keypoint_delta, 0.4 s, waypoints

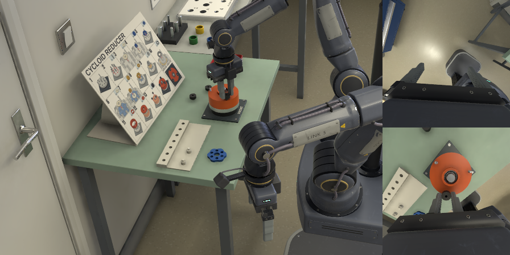R 17 1084 1586, 0 100 0, 86 0 52, 23. L 69 986 928, 0 100 0, -19 0 98, 110. Base. Camera 1186, -6 61 79, 100 9 0

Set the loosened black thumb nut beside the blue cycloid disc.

R500500501530499489467499507 L500500500500500500500500500 B500500500
